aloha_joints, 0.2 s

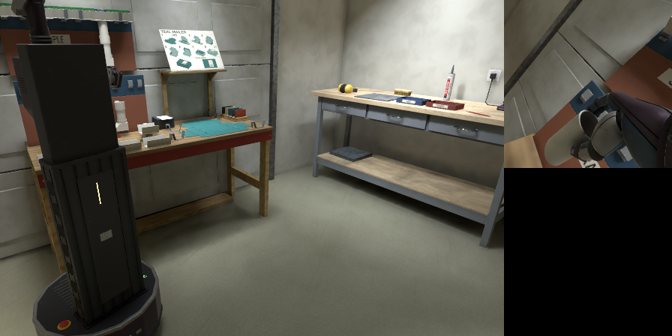R joints 75 48 -65 90 52 -50 30, 659 -186 1064, 38 7 -92, 89 25 38, 45, tips 13 10 105, 20 67 105, 5 67 105, -9 35 47, -18 35 43. Torso joints 673. Base. Camera -1276 504 1301, 58 -73 -36, -78 -62 1
[1.303, 0.841, -1.133, 1.573, 0.899, -0.865, 0.521, 0.55, 0.013, 0.010, 0.105, 0.020, 0.067, 0.105, 0.005, 0.067, 0.105, -0.009, 0.035, 0.047, -0.018, 0.035, 0.043, 0.673, 0.000, 0.000, 0.000]

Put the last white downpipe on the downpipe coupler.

[1.302, 0.846, -1.132, 1.575, 0.902, -0.863, 0.520, 0.37, 0.014, 0.029, 0.101, 0.019, 0.057, 0.104, 0.005, 0.057, 0.103, -0.009, 0.035, 0.047, -0.018, 0.035, 0.043, 0.673, -0.002, -0.027, -0.033]
